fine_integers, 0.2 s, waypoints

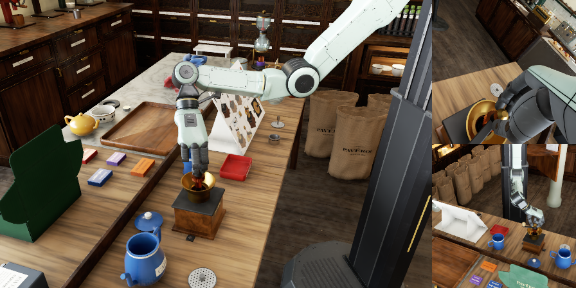R 678 58 218, 1 0 -100, 6 100 0, 16, tips 20 36 148, 31 71 150, 8 72 149, -13 51 67. Base. Camera 821 919 817, -19 -83 -52, -97 22 0
67754,5807,21837,969,31330,0,1639,2039,3613,14806,3098,7110,14988,773,7213,14948,-1350,5120,6700,0,0,0

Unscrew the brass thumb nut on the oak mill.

67873,5753,21929,-2862,31293,-39,190,1731,4898,14411,2952,6455,14765,753,6536,14673,-1347,5081,6774,-13,0,2
